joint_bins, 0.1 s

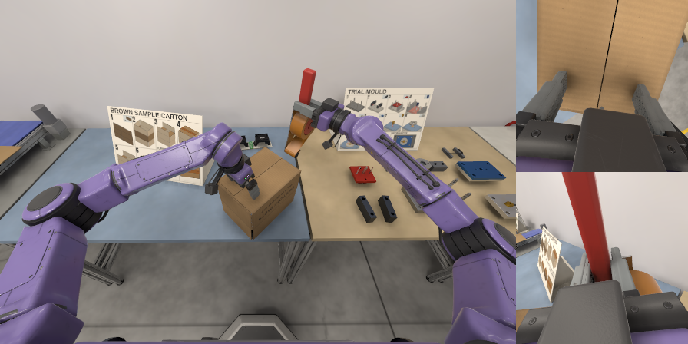R joints 62 46 124 86 -54 -21 -45, 709 -139 366, 70 72 0, 72 -70 3, 26. L joints 79 33 104 105 43 105 172, 503 45 204, 18 -17 -97, -70 -72 0, 93. Torso joints 839. Base. Head 0 49. Camera 127 0 693, 66 0 -75, 0 -100 0

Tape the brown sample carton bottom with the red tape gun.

123 130 127 134 125 135 124 43 128 128 128 128 128 128 128 255 128 128 128 128 128 128
